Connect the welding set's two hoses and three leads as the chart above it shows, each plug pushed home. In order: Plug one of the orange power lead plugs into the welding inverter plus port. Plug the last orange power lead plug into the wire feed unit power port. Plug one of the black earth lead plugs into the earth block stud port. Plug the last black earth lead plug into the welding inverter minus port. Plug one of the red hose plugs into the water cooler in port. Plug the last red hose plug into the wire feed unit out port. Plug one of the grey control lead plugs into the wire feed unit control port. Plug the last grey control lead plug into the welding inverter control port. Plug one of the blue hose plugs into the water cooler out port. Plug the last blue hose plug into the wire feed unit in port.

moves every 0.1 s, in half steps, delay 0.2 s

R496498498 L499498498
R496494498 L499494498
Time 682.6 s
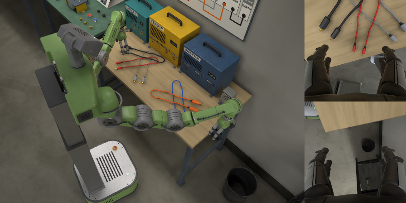C554 R612835442501600504584497554126t518426647i518574647m482574647r482426647e538794430 L454835614503600500539499408126t518574647i518426647m482426647r482574647e426797546

R496482498e501482502 L499482498e501484502
R497466500e501464502 L499466498e501468502
R497450500e501452502 L497452500e503456503
R494448500e501452502 L496450498e503454503
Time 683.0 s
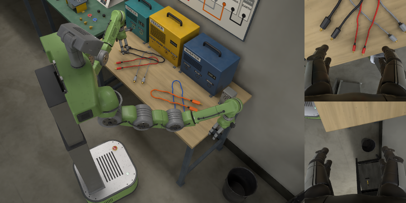C554 R612833442501600504584497554126t518426647i518574647m482574647r482426647e538793430 L455833614503600500539499408126t518574647i518426647m482426647r482574647e426795546

R496448498e501452502 L496450498e503454503
R496454498e501454502 L499454498e503456503
R496458498e500456500 L499458498e503460503
R496458498e500456500 L499458498e501458502
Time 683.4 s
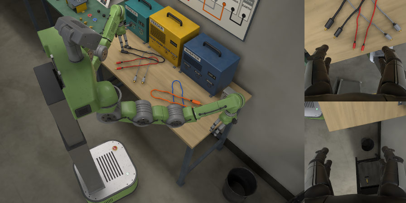C554 R612822442501600504584497554126t518426647i518574647m482574647r482426647e538783430 L454822614503600500539499408126t518574647i518426647m482426647r482574647e426786546

R496454498e500454500 L499456498e501456502
R496454498e501454502 L499456498e503456503
R496458498e501456502 L499460498e503460503
R496470498e498462501 L496470498e501468502
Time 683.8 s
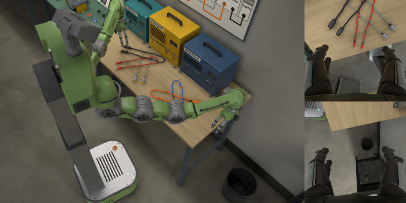C554 R612814442501600504584497554126t518426647i518574647m482574647r482426647e538774430 L455814614503600500539499408126t518574647i518426647m482426647r482574647e426777546

R496484498e498476501 L497484500
L499496498
hold
hold
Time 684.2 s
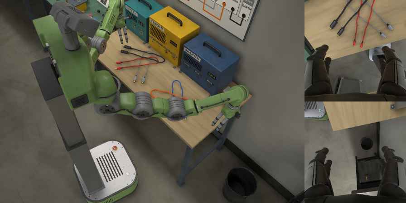C554 R612809442501600504584498554126t518426647i518574647m482574647r482426647e538767430 L454809614503600500539498408126t518574647i518426647m482426647r482574647e426770546

hold
R477508475498496488500t500503500i500498500m500498500r500502500 L490504498507516499500e498524494
R455520452495492475500t500508500i500492500m500492500r500508500 L482512497516532497500e493548482
R434532430495490465500t500512500i500488500m500488500r500512500 L475518495523546499500e485556466
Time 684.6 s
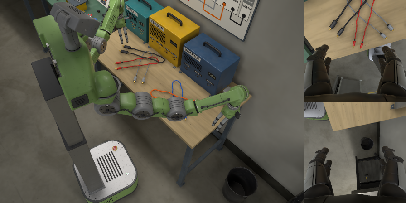C554 R612809442501600504584497554126t518426647i518574647m482574647r482426647e538767430 L455809614503600500538499408126t518574647i518426647m482426647r482574647e426770546

R426532421493488461500t500510500i500489500m500489500r500511500 L474518493526552499500
R422536417490488464500t500507500i500489500m500489500r500510500 L474522493527554504500
R425536417487488466500t500505500i500489500m500489500r500511500 L473524496528554505500
R428538417486488470500t500505500i500489500m500489500r500511500 L476524502528556508500
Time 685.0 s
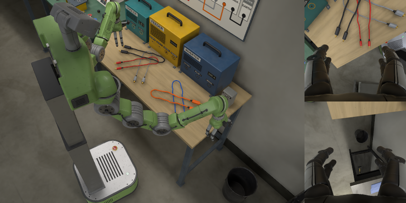C554 R600815428526596501576479561105t518439647i518560647m482560647r482440647e522794425 L450813614507599515506514401126t518574647i518426647m482426647r482574647e422780539

R429538419485488476500t500506500i500489500m500489500r500511500 L479524510527554511500
R429538421484490484500t500507500i500489500m500489500r500511500 L480524517527554514500
R429538421484490490500t500508500i500489500m500489500r500511500 L480524522524554516500
R430536420483492496500t500509500i500489500m500489500r500511500 L480524522521554519500
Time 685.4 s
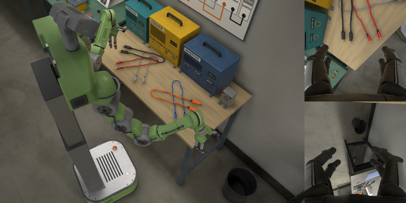C554 R586823411545589495565470570084t518446647i518547647m482547647r482453647e499812418 L446818615509595531467532411126t518574647i518426647m482426647r482574647e418789530

R431536417483492499500t500509500i500488500m500488500r500512500 L478524521521554522500
R432536419483492504500t500509500i500488500m500488500r500512500 L476524515518554524500
R430536420482492507500t500509500i500494500m500494500r500506500 L474524509513554525500
R434534425482492507500t500512499i500495499m500495499r500505499 L473524505512554527500
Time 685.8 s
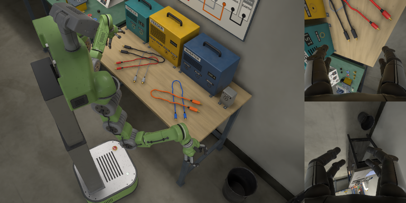C554 R572830394549587488560477577059t518458647i518533647m482533647r482467647e481819416 L442823620511591541431537437126t518574647i518426647m482426647r482574647e416794526

R440532428482492507500t500505499 L472524500510552528500
R451526442487494506500t500508498i500485496m500485496r500515496 L472524500509552529500e493500482
R464518457491496505500t500502500i500499500m500499500r500501500 L470524499509554529500e493500482
R478510477494500502500t500504501 L470524499507554530500e494502484
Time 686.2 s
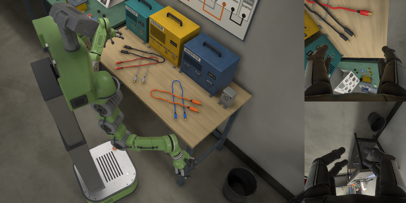C554 R559837379546587481555489583042t518468646i518526646m482526646r482473646e470821416 L436828621510589544407524472126t518574647i518426647m482426647r482574647e414796523

L472524498507552530500e496504485
R499498498 L472524498506552532500e496502485
L471524496506552532500e496502485
L471524493504552530500e496500485
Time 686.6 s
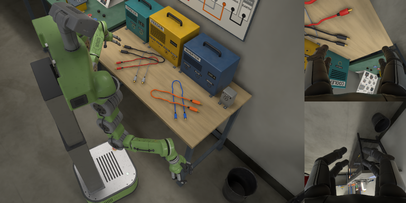C554 R555839374545587479555492583037t518473647i518525646m482525646r482474646e466821417 L430833621508589546401504510126t518574647i518426647m482426647r482574647e413796520

Re504506499 L472522492503548529500e496500485
L477518488504538523500e496500483
L482512484504528517500
L490504488
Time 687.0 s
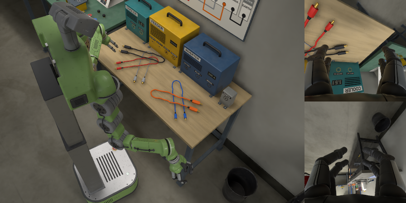C554 R556839374544587479555492583037t518473647i518526646m482526646r482474646e467821417 L425838620505589546412483544126t518574647i518426647m482426647r482574647e412796517

hold
L500500500500500500500
hold
hold
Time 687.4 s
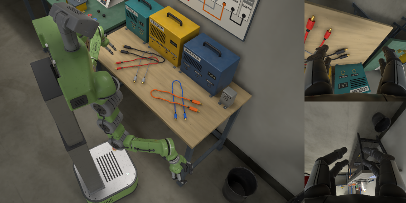C554 R556839374544587479555492583037t518473647i518526646m482526646r482474646e467821417 L423839618505588547417477552126t518574647i518426647m482426647r482574647e412796514

hold
L496498498
R496498498
hold
hold
